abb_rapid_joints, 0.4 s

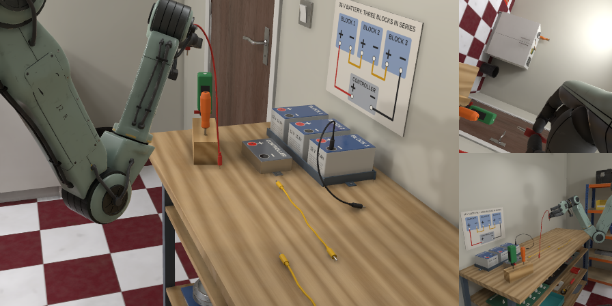R joints -49 16 136 41 -84 -95, 330 502 1233, 56 76 -34, -80 60 3, 0, tips 23 43 129, 25 66 130, 8 55 75, -14 52 67. Torso joints 707. Base. Camera 375 -802 1530, 4 91 -40, 100 -3 4
MoveAbsJ [-49.1,16.2,136.2,41.4,-84.0,-94.9], vmax, fine, tool0;
g_MoveTo 0.0;
Set_thumb [23.3,43.0,128.7];
Set_index [24.7,66.2,130.5];
Set_middle [8.4,54.6,75.2];
Set_ring [-13.5,52.4,67.0];
Set_torso [706.6];
Set_base [0.0,0.0,0.0];

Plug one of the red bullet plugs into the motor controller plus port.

Set_thumb [24.7,53.1,123.9];
Set_index [27.0,55.7,123.8];
Set_middle [8.4,54.6,75.3];
Set_ring [-13.5,52.4,67.1];
